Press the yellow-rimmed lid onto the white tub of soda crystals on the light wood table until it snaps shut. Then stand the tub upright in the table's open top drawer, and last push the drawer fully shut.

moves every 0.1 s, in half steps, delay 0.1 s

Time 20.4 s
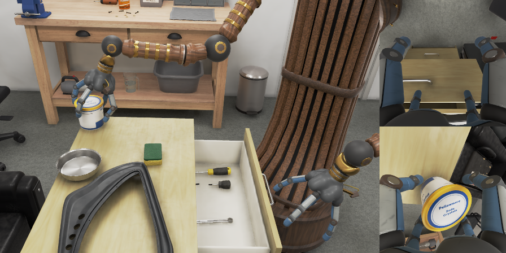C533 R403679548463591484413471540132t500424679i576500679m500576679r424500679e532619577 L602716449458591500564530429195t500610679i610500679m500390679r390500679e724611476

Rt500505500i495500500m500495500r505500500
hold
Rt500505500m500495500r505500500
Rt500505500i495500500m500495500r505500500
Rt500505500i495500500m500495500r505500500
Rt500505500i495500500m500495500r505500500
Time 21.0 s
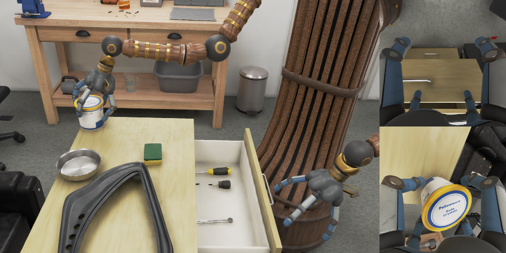C533 R403679548463591484413471540119t500431679i570500679m500570679r430500679e532619577 L602716449458591500564530429195t500610679i610500679m500390679r390500679e724611476

Rt500505500i495500500m500495500r505500500
Rt500505500i495500500m500495500r505500500
Rt500505500i495500500m499500500r505500500
Rt500505500i495500500m500501500r505500500
Rt500505500i495500500r500501500
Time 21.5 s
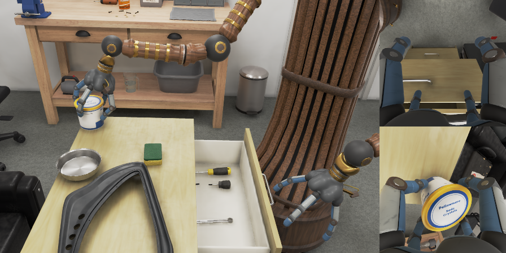C533 R403679548463591484413471540108t500439679i563500679m500566679r436500679e532619577 L602716449458591500564530429195t500610679i610500679m500390679r390500679e724611476

Rt500499500i499500500r499500500
Rt500503499i494500499m500493499r507500499
Rt500507498i488500497m500487498r514499497
Rt500511498i483500497m500483498r518500497
Ri484500497r516500497
R503486503
R503466503
R510440495499498501500i486501497m501487498
